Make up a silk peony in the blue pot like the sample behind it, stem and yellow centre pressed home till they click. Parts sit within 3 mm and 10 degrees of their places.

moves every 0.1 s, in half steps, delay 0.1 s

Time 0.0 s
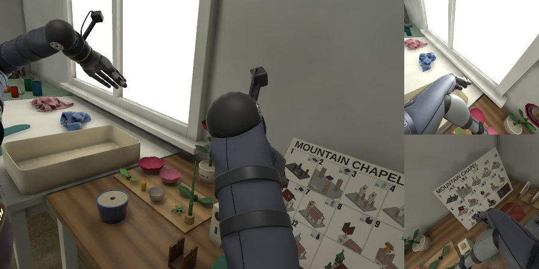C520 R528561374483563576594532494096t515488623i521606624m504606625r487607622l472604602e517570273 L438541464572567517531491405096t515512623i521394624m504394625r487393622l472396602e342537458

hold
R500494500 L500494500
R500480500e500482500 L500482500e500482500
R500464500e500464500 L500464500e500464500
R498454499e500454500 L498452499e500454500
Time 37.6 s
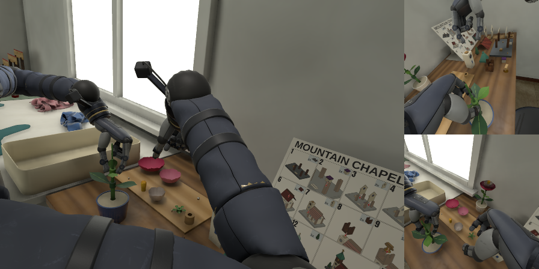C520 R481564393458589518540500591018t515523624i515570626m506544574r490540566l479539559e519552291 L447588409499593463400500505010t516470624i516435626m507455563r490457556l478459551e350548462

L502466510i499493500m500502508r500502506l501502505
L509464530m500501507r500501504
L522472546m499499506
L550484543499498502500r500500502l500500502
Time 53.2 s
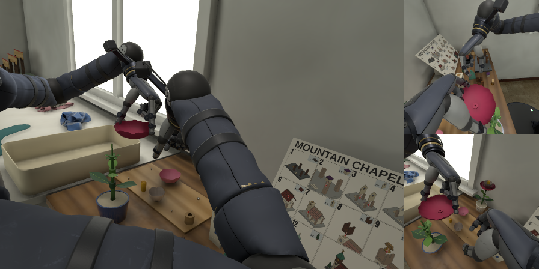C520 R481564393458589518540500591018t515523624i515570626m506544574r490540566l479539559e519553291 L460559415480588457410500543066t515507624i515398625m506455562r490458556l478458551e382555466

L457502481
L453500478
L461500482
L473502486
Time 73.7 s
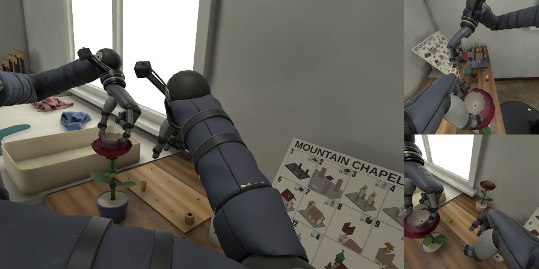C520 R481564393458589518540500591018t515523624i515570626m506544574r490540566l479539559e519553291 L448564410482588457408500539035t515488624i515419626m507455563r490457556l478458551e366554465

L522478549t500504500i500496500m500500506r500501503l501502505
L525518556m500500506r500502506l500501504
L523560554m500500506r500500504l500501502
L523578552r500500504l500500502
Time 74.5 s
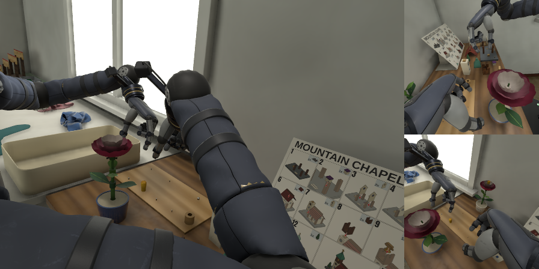C520 R481564393458589518540500591018t515523624i515570626m506544574r490540566l479539559e519553291 L457579431482588457408500539043t515493624i515414626m507457574r490459564l478460557e369560464

L522580549r500501501
L521578547l501501501
L521570545503500500500
L517554534
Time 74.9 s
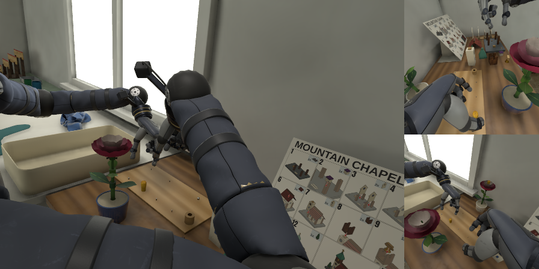C520 R481564393458589518540500591018t515523624i515570626m506544574r490540566l479539559e519553291 L462595440482589457408500539043t515493624i515414626m507457574r490460566l478460559e373566462

L510536523
L504518511
hold
hold
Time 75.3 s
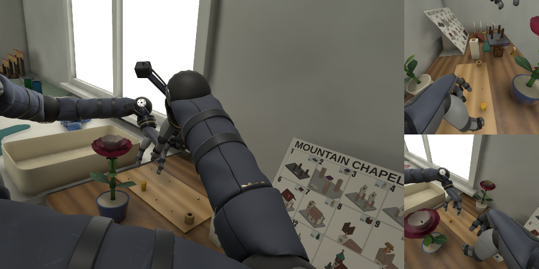C520 R481564393458589518540500591018t515523624i515570626m506544574r490540566l479539559e519553291 L465606447482589458408500539043t515493624i515414626m507457574r490460566l479461560e376569461

hold
L498514490t500491500i500508500
L492528481t500488500i500511500
L489536476t500488500i500511500
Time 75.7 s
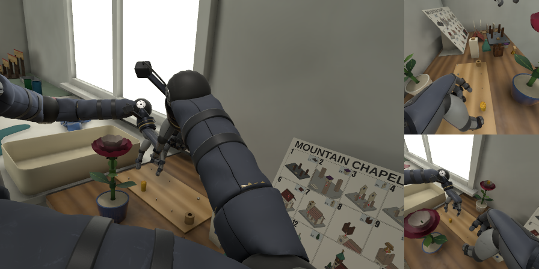C520 R481564393458589518540500591018t515523624i515570626m506544574r490540566l479539559e519553291 L465607447482589458408500539040t515491624i515416626m507457574r490460566l479461560e375570461

L490538477t500491500i500505500
L494532485t500499500i500506500
L496524492t500498500i500504500
L500512497t500498499i500505499
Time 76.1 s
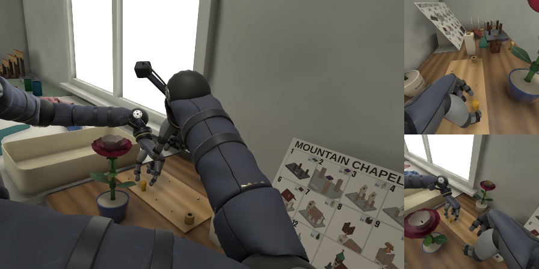C520 R481564393458589518540500592018t515523624i515570626m506544574r490540566l479539559e519553291 L463615442482589458408500539022t515479624i515427626m507457574r490460566l479461560e373572460

Lt501483497i502516496m500500498r500500498l500500498
L500500500t500498500i500504500m499500500r499500500l500499500
Lt501489498i501510498m500500499r500500498l500500499
Lt500507502i499491502m500500502r500500501l500500501
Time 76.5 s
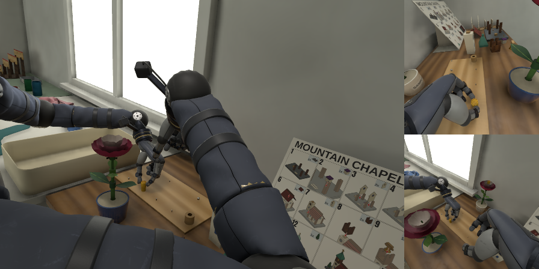C520 R481564393458589518540500592018t515523624i515570626m506544574r490540566l479539559e519553291 L463617442482589458408500539007t516470623i516439624m506457573r490460565l479461559e373573459

Lt499501501i499499501
Lm500500501
Lt500493498i501508498m500500498r500499498l500500498
Lt500497500i500503500m500499500r500499500l501500500
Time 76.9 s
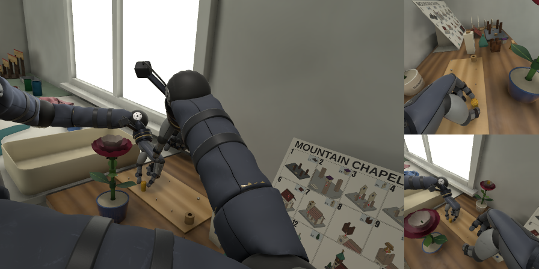C520 R481564393458589518540500592018t515523624i515570626m506544574r490540566l479539559e519553291 L463617442482589458408500539011t515472624i515436625m507457574r490460566l478461559e373573459

Lt500497501i500502501r500500501
Lt500501500i500499500
Lt501496498i501504498m500500498r500500498l500500499
Lt501493497i501507497m500500497r500500497l500500497
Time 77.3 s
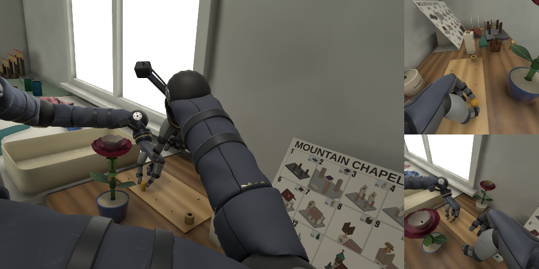C520 R481564393458589518540500592018t515523624i515570626m506544574r490540566l479539559e519553291 L463617442482589458408500539007t515470624i516439625m507456574r490460566l479461559e373573459

L500496500m500500497r500500497
L500482500t500493499m500500497r500500497l501500497
L500466500i501506498m500500497r500500497
L500454497m500500497r500500497l501499498
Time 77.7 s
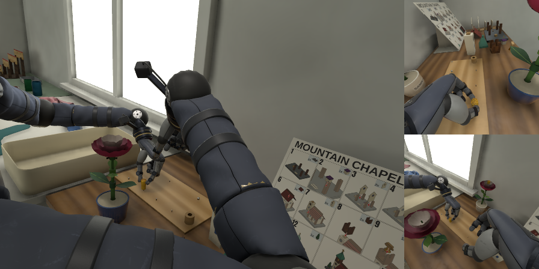C520 R481564393458589518540500592018t515523624i515570626m506544574r490540566l479539559e519553291 L463614442482589458408500539005t515468623i516440624m507456570r490460562l479461556e373572460

L498442493i501507498m500500497r500500497l500500498e491474511
L494428485t501493498m500500497l500500498
L489416476m500500497r500499497l500500498
L488410470
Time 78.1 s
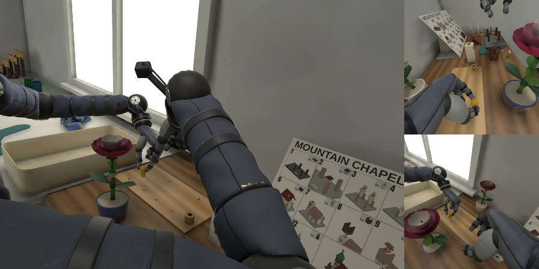C520 R481564393458589518540500592018t515523624i515570626m506544574r490540566l479539559e519553291 L462602440482589458408500539005t515468624i516440624m507456567r490460559l479460553e371567462

L488408470m500500497l500499499
L487406469498500499500r499499499
L487406469
L487408469m500499499r500499499l500499499
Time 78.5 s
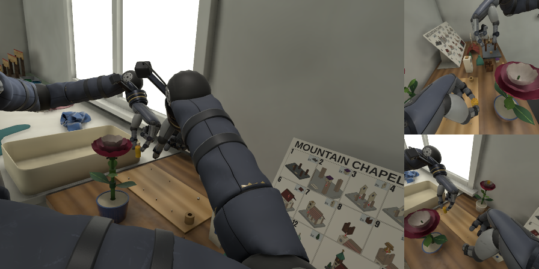C520 R481564393458589518540500592018t515523624i515570626m506544574r490540566l479539559e519553291 L459579433483589459408500539005t515468624i516440624m507456563r490459557l479459552e370561464

L487408469
L486410466
L486416460e519472508
L478446444
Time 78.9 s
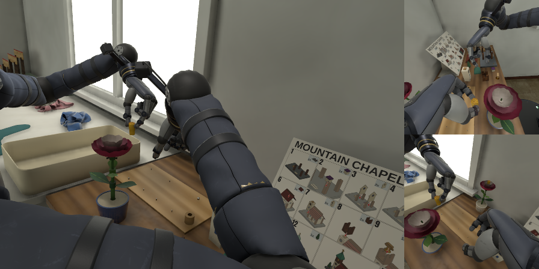C520 R481564393458589518540500592018t515523624i515570626m506544574r490540566l479539559e519553291 L456559425483589458408501539005t515468624i516440624m507455562r490458556l478459551e373555466

L471480433
L477504446
L486516466
L493512484
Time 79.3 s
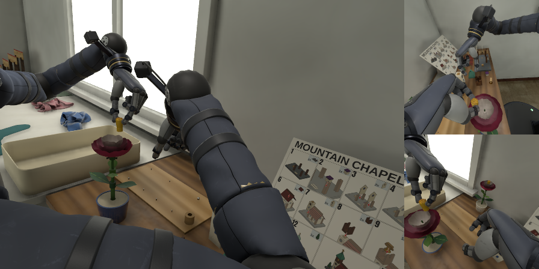C520 R481564393458589518540500592018t515523624i515570626m506544574r490540566l479539559e519552291 L451555413483589459408500539005t515468624i516440624m507455562r490458556l478459551e373552466

L498504496
hold
hold
L492508494
L486516486
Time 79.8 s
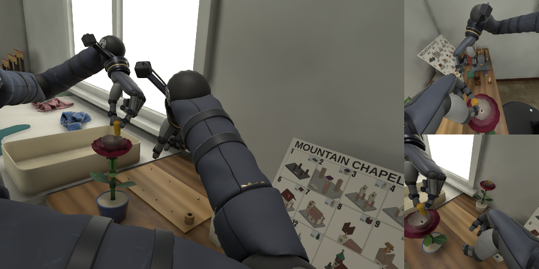C520 R481564393458589518540500592018t515523624i515570626m506544574r490540566l479539559e519552291 L450556412483589458408500539005t515468624i516440624m507455562r490458556l478459551e372553466

L487516487
L491512492
L495512496
L498512499
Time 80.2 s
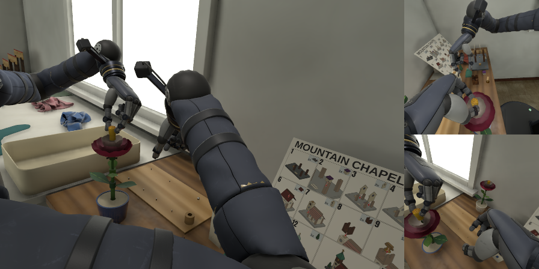C520 R481564393458589518540500592018t515523624i515570626m506544574r490540566l479539559e519552291 L448559409483589458408500539005t515468624i516440624m507455562r490458556l478459551e368553466

L500512500
L500512500
L500512500
L500512500
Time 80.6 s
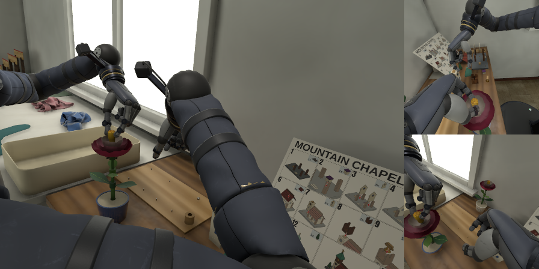C520 R481564393458589518540500591018t515523624i515570626m506544574r490540566l479539559e519552291 L448562409483589458408500539005t515468624i516440624m507455562r490458556l478459551e367553465

hold
hold
L500500500
hold
Lt500494499i501506499r500499500
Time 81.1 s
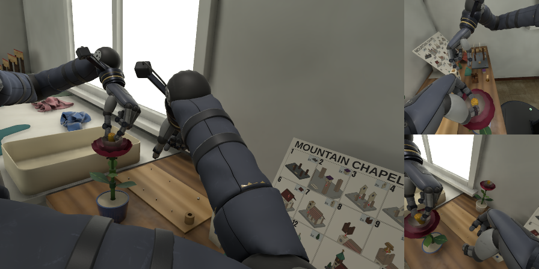C520 R481564393458589518540500592018t515523624i515570626m506544574r490540566l479539559e519552291 L448564409483589458408500539005t515468624i516440624m507455562r490458556l478459551e366554465

L498500499500498500500t500498500i500502500
Lt500501500i500499500r500501500
L500500500t500501500r500501500
L500498500
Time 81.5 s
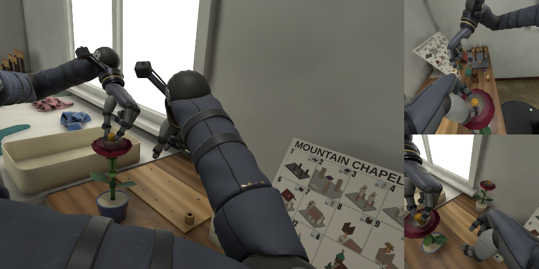C520 R481564393458589518540500592018t515523624i515570626m506544574r490540566l479539559e519552291 L448564409483589458408500538007t515469624i516439625m507455562r491458556l478459551e365553465

L500492500500502500500
L501484498
L504482498
L504484498t500500499
